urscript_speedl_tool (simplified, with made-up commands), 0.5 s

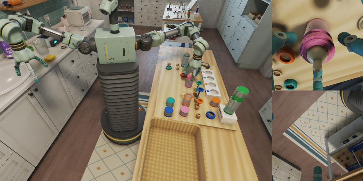R -580 478 664, 0 100 0, 99 0 12, 142, tips 0 -82 147, 71 41 147, -71 41 147. L 419 665 880, 0 100 0, -18 0 -98, 73, tips 0 45 146, 39 -22 146, -39 -22 146. Base. Camera 780, 0 68 73, 100 0 0

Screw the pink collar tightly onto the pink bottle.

right: speedl(in_tool([0.000, 0.000, 0.000, 0.00, 0.00, 0.00]), a=5)
right: rq_move(0)
right: set_thumb([0.000, 0.000, 0.000])
right: set_index([0.000, 0.000, 0.000])
right: set_middle([0.000, 0.000, 0.000])
left: speedl(in_tool([0.000, 0.000, 0.000, 0.00, 0.00, 0.00]), a=5)
left: rq_move(186)
left: set_thumb([0.000, -0.033, -0.002])
left: set_index([-0.032, 0.019, -0.003])
left: set_middle([0.032, 0.018, -0.003])
set_base([0.000, 0.000, 0.000])
